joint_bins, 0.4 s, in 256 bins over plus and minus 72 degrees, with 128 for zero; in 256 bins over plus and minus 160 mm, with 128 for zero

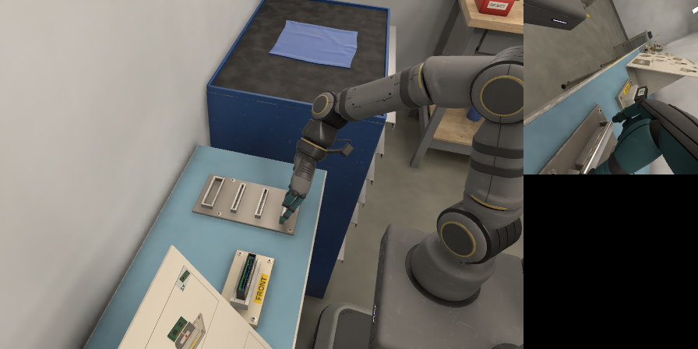R joints 42 9 19 122 45 62 -151, 404 -27 35, 34 2 -94, -7 100 0, 60, tips 13 -11 103, 13 87 104, 5 36 63. Torso joints 467. Camera 324 492 662, 18 -67 -72, -95 -31 4

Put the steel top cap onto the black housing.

128 128 128 128 128 128 128 162 128 134 128 127 120 129 128 128 128 128
